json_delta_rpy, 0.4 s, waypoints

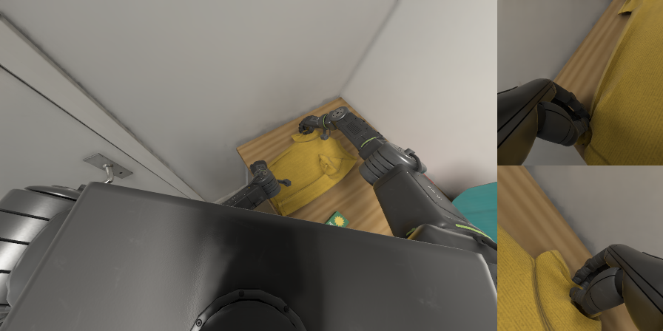R 620 -167 812, 2 3 -100, 54 84 3, 1, tips 14 36 102, 18 50 105, 3 49 104, -11 46 103, -24 48 92. L 374 3 812, 3 0 -100, -95 -32 -3, 0, tips 15 -41 100, 19 -49 105, 4 -44 103, -10 -45 102, -23 -46 92. Base. Camera 109 11 1478, 40 7 -91, 18 -98 0

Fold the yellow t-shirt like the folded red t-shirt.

{"right": {"position": {"x": -2.0, "y": -2.9, "z": -2.8}, "rotation": {"roll": -0.4, "pitch": 0.1, "yaw": 0.0}, "grip": 0.00, "thumb": {"thumb_x": 2.9, "thumb_y": 21.6, "thumb_z": -12.1}, "index": {"index_x": -1.2, "index_y": -16.4, "index_z": -6.8}, "middle": {"middle_x": 0.1, "middle_y": -7.0, "middle_z": -2.8}, "ring": {"ring_x": 0.0, "ring_y": -2.3, "ring_z": -0.2}, "little": {"little_x": 0.0, "little_y": -1.6, "little_z": 0.0}}, "left": {"position": {"x": -2.0, "y": -1.9, "z": -2.2}, "rotation": {"roll": 0.3, "pitch": 0.5, "yaw": -0.6}, "thumb": {"thumb_x": -0.5, "thumb_y": -5.1, "thumb_z": -2.7}, "index": {"index_x": -1.4, "index_y": 9.5, "index_z": -2.8}, "middle": {"middle_x": -0.1, "middle_y": 1.4, "middle_z": 0.7}, "ring": {"ring_x": 0.0, "ring_y": 3.0, "ring_z": 0.0}, "little": {"little_x": -0.1, "little_y": 3.0, "little_z": 0.0}}, "base": {"forward": 0.2, "left": -0.3, "turn_left": 0.0}}
